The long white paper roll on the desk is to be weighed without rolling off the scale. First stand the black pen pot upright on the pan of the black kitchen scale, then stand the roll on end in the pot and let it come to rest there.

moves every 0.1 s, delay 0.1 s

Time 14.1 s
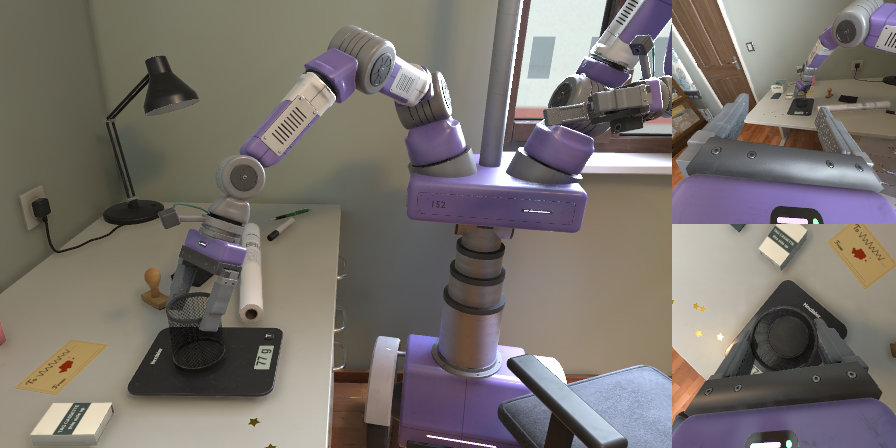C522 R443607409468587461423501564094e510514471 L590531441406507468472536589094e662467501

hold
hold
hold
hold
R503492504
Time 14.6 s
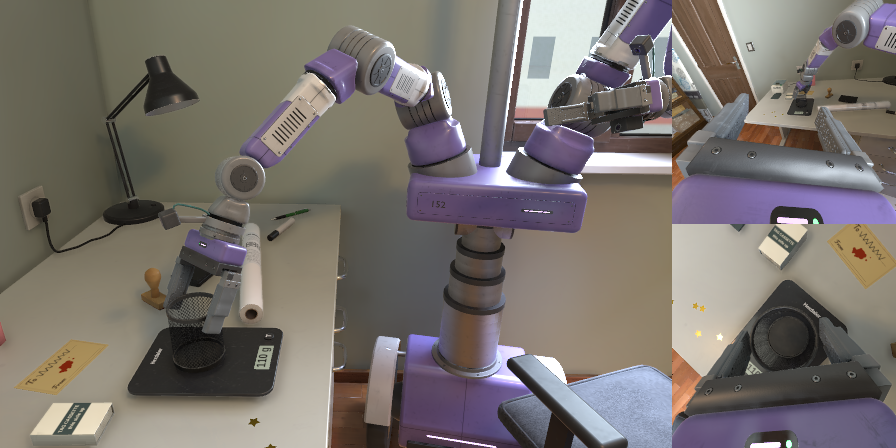C522 R443607409468587461423501564094e510515471 L590531441406507468472536589094e662467501

R507483508
R511471513500498500500
R513467519501495500474
R510475532501491500500
R507489544501487500500
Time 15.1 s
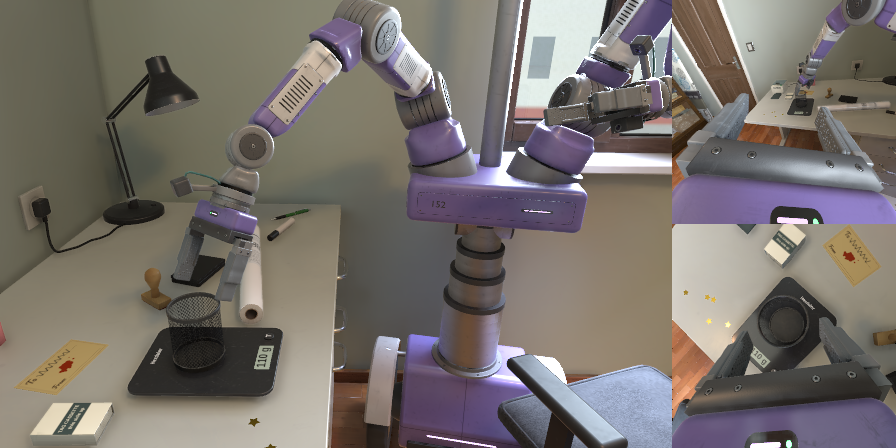C522 R448594418471587460419500559086e511498480 L591531440405506468472536589094e662467501

R502500552500487499500
R501504553500487499500
R501506553501487500500
R502507553501486500500
R501507553500486500500
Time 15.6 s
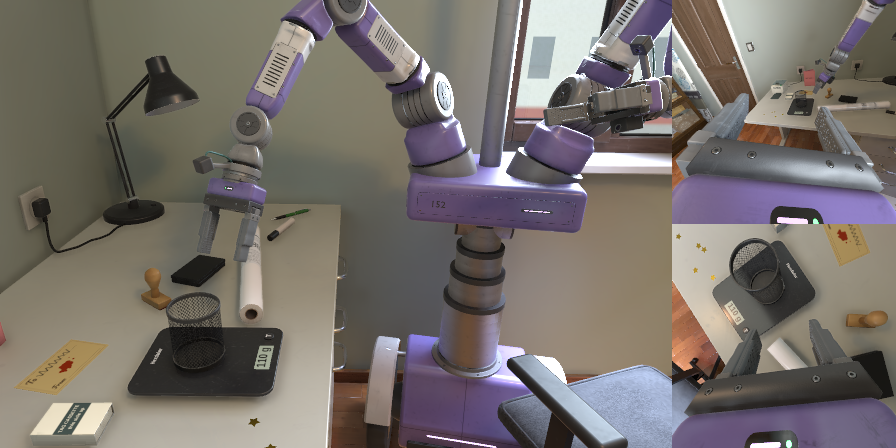C522 R450596446481587455407499537068e496488507 L591531441405506468472536589094e662467501

R500507554500486499500
R501507554501486499500e486500544
R501508554501486500500e490500540
R501508554500487500500
R501508554500488499500
